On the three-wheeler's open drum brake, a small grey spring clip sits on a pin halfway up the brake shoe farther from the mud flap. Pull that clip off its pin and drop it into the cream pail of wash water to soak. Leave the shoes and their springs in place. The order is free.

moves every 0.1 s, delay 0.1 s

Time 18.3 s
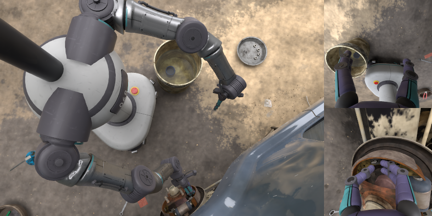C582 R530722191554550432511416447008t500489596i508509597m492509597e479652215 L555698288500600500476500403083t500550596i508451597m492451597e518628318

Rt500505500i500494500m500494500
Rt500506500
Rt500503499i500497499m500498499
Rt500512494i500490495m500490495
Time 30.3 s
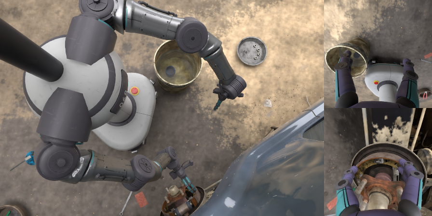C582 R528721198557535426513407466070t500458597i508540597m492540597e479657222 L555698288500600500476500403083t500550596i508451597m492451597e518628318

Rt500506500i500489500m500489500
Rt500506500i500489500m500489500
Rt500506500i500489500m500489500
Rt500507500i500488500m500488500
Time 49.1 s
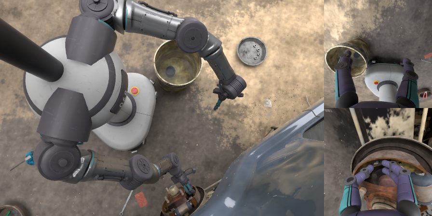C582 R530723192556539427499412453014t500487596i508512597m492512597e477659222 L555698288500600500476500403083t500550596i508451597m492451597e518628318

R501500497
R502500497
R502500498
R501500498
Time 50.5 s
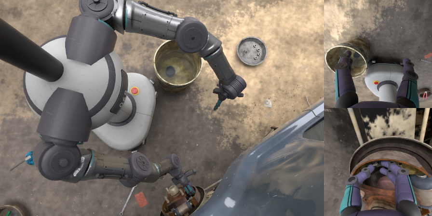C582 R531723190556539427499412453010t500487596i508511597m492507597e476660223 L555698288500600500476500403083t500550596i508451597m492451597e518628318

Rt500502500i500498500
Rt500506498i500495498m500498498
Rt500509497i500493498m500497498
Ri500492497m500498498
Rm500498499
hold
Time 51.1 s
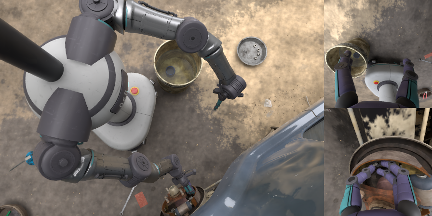C582 R531723190556539427499412453004t500490596i508510597m492501595e476660223 L555698288500600500476500403083t500550596i508451597m492451597e518628318

hold
hold
Ri500492498
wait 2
R501501500501500500500
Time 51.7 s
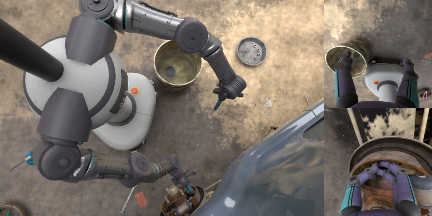C582 R531723190556539427499412453000t500494594i508510597m492501595e476660223 L555698288500600500476500403083t500550596i508451597m492451597e518628318

Rm500499500
hold
R500500500
hold
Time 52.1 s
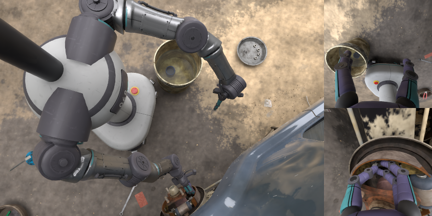C582 R531723190556539427499412453000t500495594i508510597m492501595e476660223 L555698288500600500476500403083t500550596i508451597m492451597e518628318

hold
hold
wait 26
R501501500500500500500
R501500499499500499500
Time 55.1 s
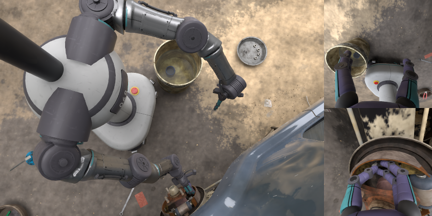C582 R531723190556539427499412452000t500495594i508510597m492501595e476660223 L555698288500600500476500403083t500550596i508451597m492451597e518628318

R501499499499500499500t500502500i500492498
R501499498499500499500
R501498498499500499500
R501497497498500499500
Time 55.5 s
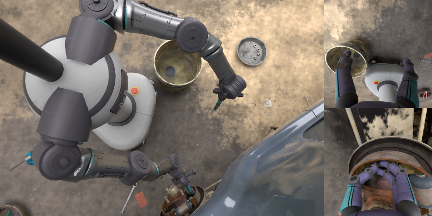C582 R531723190556537426497411454000t500495594i508509597m492501595e475661225 L555698288500600500476500403083t500550596i508451597m492451597e518628318

R501497497t500503499m500498499
R501497497
hold
hold
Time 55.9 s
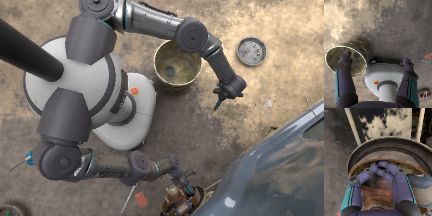C582 R531723190557536426497411455000t500493594i508507597m492500595e476661224 L555698288500600500476500403083t500550596i508451597m492451597e518628318

hold
R501497498
R500497499
Rm500499500
Ri500495498
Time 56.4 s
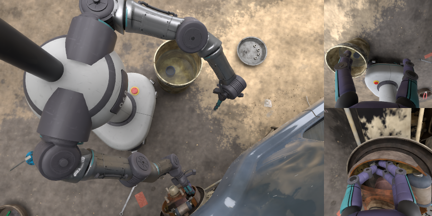C582 R531722190557535426497411455000t500493595i508506597m492500595e476660223 L555698288500600500476500403083t500550596i508451597m492451597e518628318

hold
hold
R500499501i500500499
R499500502t500499500i500504501m500505501
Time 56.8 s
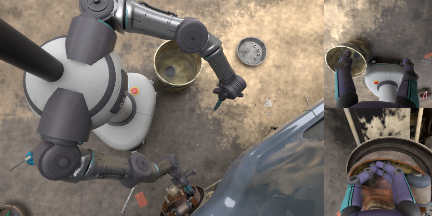C582 R531722190557535425497411455000t500494595i508501595m492500595e476660223 L555698288500600500476500403083t500550596i508451597m492451597e518628318

R498501504503502502500t500494502i500509502m500510502
R498502506505504504500t500492502i500510502m500511502
R499501504505504504500m500509501
R500500502504503503500m500505500
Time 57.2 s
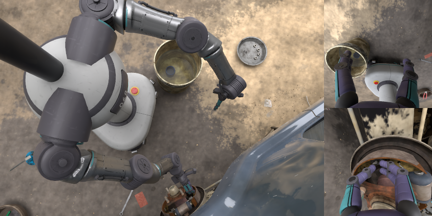C582 R530723192552541425498413451009t500489596i508510597m492509597e477659222 L555698288500600500476500403083t500550596i508451597m492451597e518628318

R500500500502502502500
hold
R501500499
R502500497
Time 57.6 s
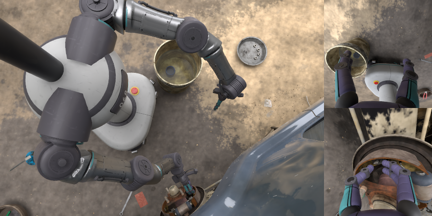C582 R530723192550544425499414449014t500487596i508512597m492512597e478657221 L555698288500600500476500403083t500550596i508451597m492451597e518628318

R502500497
R501501498
R501501498
hold
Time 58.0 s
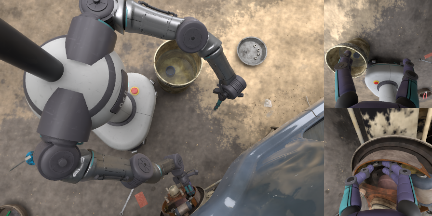C582 R531723191550544425499414449014t500487596i508512597m492512597e478659223 L555698288500600500476500403083t500550596i508451597m492451597e518628318

R500500499
R500501500
R499502500
R498503499
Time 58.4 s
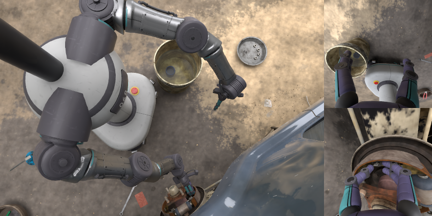C582 R531724191550544425499414449014t500487596i508513597m492512597e477659224 L555698288500600500476500403083t500550596i508451597m492451597e518628318

hold
hold
R498501498i500497500
Ri500496500
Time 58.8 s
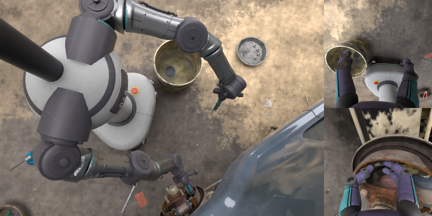C582 R531724191550544425499414449015t500487596i508515597m492512597e477660225 L555698288500600500476500403083t500550596i508451597m492451597e518628318

hold
Ri500495500
hold
R497500500i500494500
R495500502
R496500503i500493499
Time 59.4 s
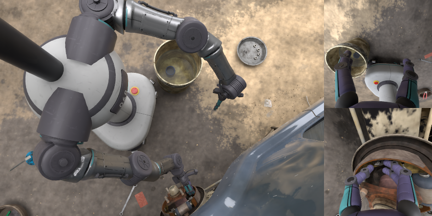C582 R530724191550544425499414449015t500487596i508515598m492512597e477659224 L555698288500600500476500403083t500550596i508451597m492451597e518628318

Ri500493498
R500499500i500500499
Ri500503500
hold
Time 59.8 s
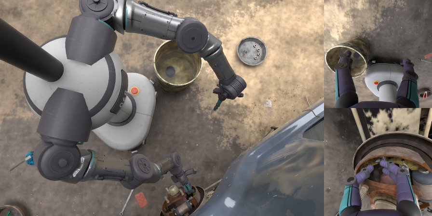C582 R529724192550544425499414449012t500487596i508509597m492512597e477659222 L555698288500600500476500403083t500550596i508451597m492451597e518628318

hold
R501498500
R502497500
R503497499
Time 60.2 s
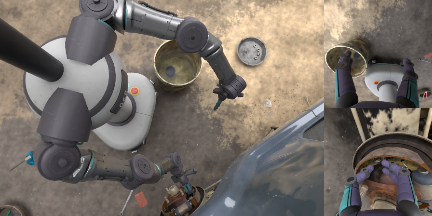C582 R529724192550544425499414449014t500487596i508512597m492512597e478658222 L555698288500600500476500403083t500550596i508451597m492451597e518628318

R502498498
R502499498
R502500497
hold
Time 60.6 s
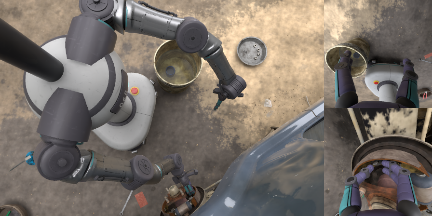C582 R530723191550544425499414449014t500487596i508512597m492512597e478658222 L555698288500600500476500403083t500550596i508451597m492451597e518628318

R500500499
R500501499
R500502500t500501500i500498500m500498500
R499502500501500501500i500497500m500495500
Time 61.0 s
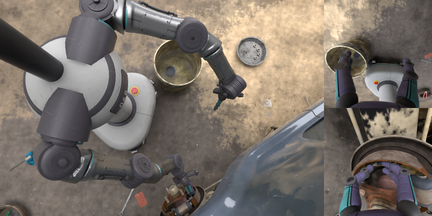C582 R531723190550544425499414449014t500486596i508512597m492512597e477659223 L555698288500600500476500403083t500550596i508451597m492451597e518628318

R499501500502500502500i500499500
R499501500502500502500t500504499i500497499m500498499
R499501499502500501500t500514494i500488496m500492496
Rt500523486i500479491m500485492
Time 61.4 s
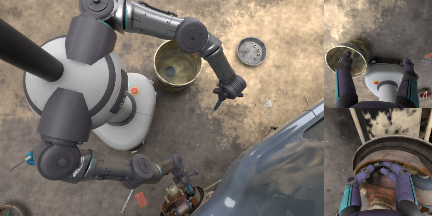C582 R531724191549546426501415448012t500488596i508514597m492508597e478658222 L555698288500600500476500403083t500550596i508451597m492451597e518628318

Rt500526479i500473485m500480487
Rt500517486m500485491
R499502501t500503499i500480490m500494497
Rt500496505i500492497m500500502
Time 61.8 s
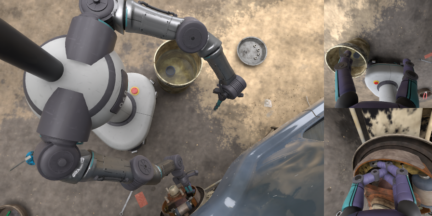C582 R530724191549547426501415447000t500508585i508504594m492497590e478658221 L555698288500600500476500403083t500550596i508451597m492451597e518628318

Rt500491508i500497501m500506505
Rt500488508i500500501m500508504
R499500502t500487507i500502501m500509503
R498499503t500484507i500505501m500512503
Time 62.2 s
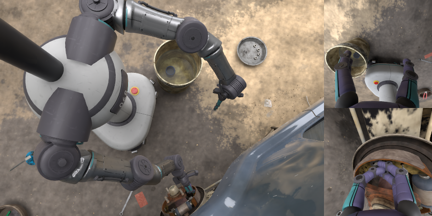C582 R530724191549547426501415447000t500505589i508505595m492499593e478658221 L555698288500600500476500403083t500550596i508451597m492451597e518628318

Rt500482506i500507501m500515504
Ri500507501
Ri500504501
R500499500500499499500t500497501
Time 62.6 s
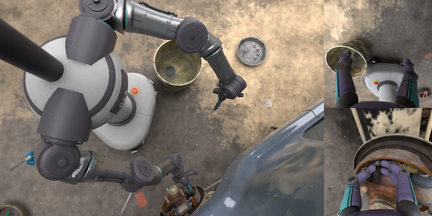C582 R530723191549547427501416446011t500489595i508511596m492511596e478657220 L555698288500600500476500403083t500550596i508451597m492451597e518628318

Rm500501500
R500500500499499499500
R500500501499498499500
R499500501499498498500
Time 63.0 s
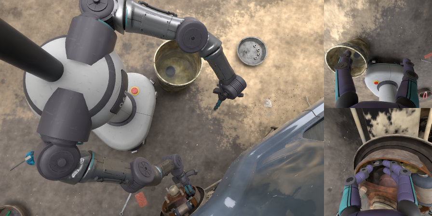C582 R530723191551546427501415447017t500486596i508513597m492514597e478657220 L555698288500600500476500403083t500550596i508451597m492451597e518628318

R500500500499499498500
R500500500499499499500
R500500500499498499500
hold
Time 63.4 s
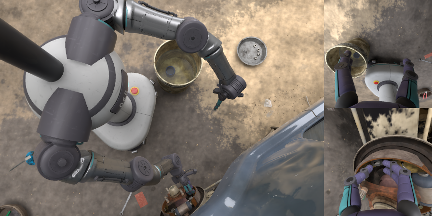C582 R530724192553544428500414448017t500486596i508513597m492514597e478658221 L555698288500600500476500403083t500550596i508451597m492451597e518628318

R500500500500499499500
hold
R500499500499500499500
hold
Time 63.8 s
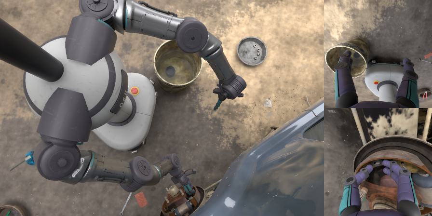C582 R530724192555543428500414449017t500486596i508513597m492514597e477658220 L555698288500600500476500403083t500550596i508451597m492451597e518628318

R500500499
R501501498
R502501497
hold
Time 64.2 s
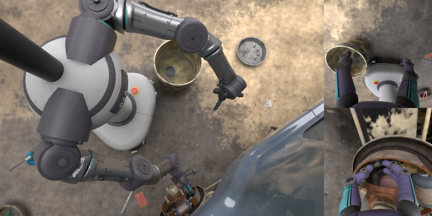C582 R530724191555542428499414449017t500486596i508513597m492514597e477659221 L555698288500600500476500403083t500550596i508451597m492451597e518628318

R501500499
hold
R500501500
Ri500501500
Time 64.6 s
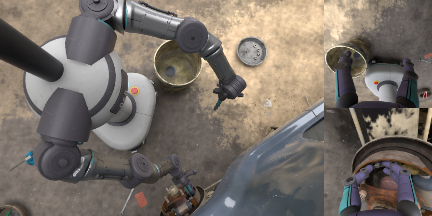C582 R531724191555542428499414449016t500486596i508513597m492514597e477660223 L555698288500600500476500403083t500550596i508451597m492451597e518628318

R500502500
hold
hold
hold
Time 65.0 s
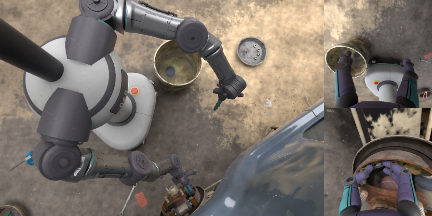C582 R531725191555542428499414449017t500486596i508513597m492514597e476661224 L555698288500600500476500403083t500550596i508451597m492451597e518628318

hold
R499501499
R499501499501500501500
R499501500
R500501500
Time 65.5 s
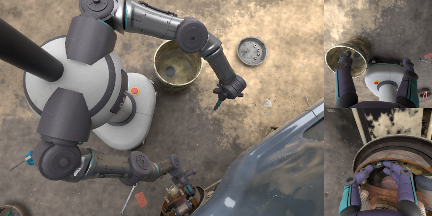C582 R531725191555543428500414449017t500486596i508514596m492514597e476661224 L555698288500600500476500403083t500550596i508451597m492451597e518628318

R500501500501500500500
hold
hold
R500500498498497500500i500498500
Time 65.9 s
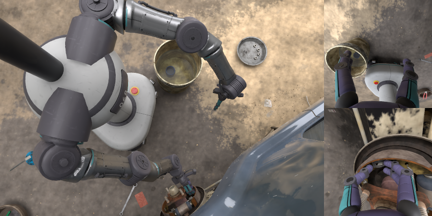C582 R531725191555543429500414448018t500486596i508515597m492514597e476661224 L555698288500600500476500403083t500550596i508451597m492451597e518628318

R500500498496495501500
R500500498495495501500i500498501
R500500498495495500500i500498501
R500500498497496500500
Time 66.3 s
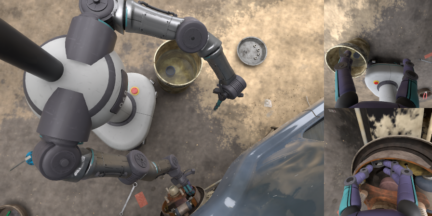C582 R531725190559539430503411454017t500485596i508514596m492514597e475662225 L555698288500600500476500403083t500550596i508451597m492451597e518628318

Ri500498501
Rm500499500
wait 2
R501499498t500504499i500500501m500497500
R501499498500500500500t500503499i500499500m500499500
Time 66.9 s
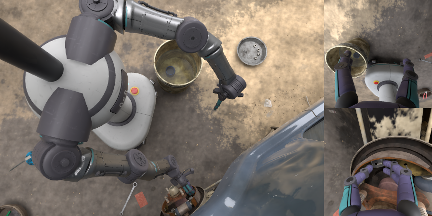C582 R530725190561538430505411455017t500485596i508514597m492513597e474663226 L555698288500600500476500403083t500550596i508451597m492451597e518628318

Rt500507498i500496499m500496499
R501499499t500507498i500495499
R501499499500500500500m500497499
Rt500504498
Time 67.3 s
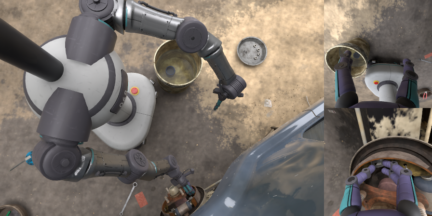C582 R531725190561538430504411456010t500490595i508513596m492510596e474663225 L555698288500600500476500403083t500550596i508451597m492451597e518628318

R500499499
hold
hold
hold
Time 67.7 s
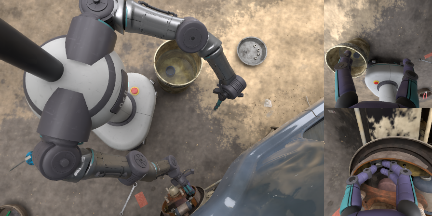C582 R531725190561537430504410456006t500493594i508512596m492509596e474662224 L555698288500600500476500403083t500550596i508451597m492451597e518628318

hold
R500499500t500500501i500497499
R499498501t500497501i500499500m500502500
R499498502501503500500t500494502i500501501m500504501
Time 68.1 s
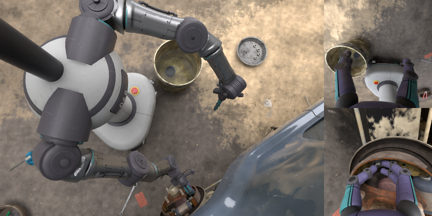C582 R531725190561537430504410456006t500493594i508512596m492509595e475662224 L555698288500600500476500403083t500550596i508451597m492451597e518628318

R499497503503506501500t500498502i500502501m500501501
R499495503504507501500t500502501m500498501
R498493502504506501500
R499494501503505500500t500505500m500496500
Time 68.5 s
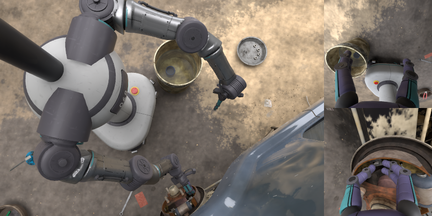C582 R530723191556541428502412452010t500490596i508513597m492510596e477658221 L555698288500600500476500403083t500550596i508451597m492451597e518628318

R500497499503505500500t500505500m500495500
R501498499503504500500t500505500m500495500
R501499499502503501500t500504500m500495500
R500499499t500501500i500498500m500499500
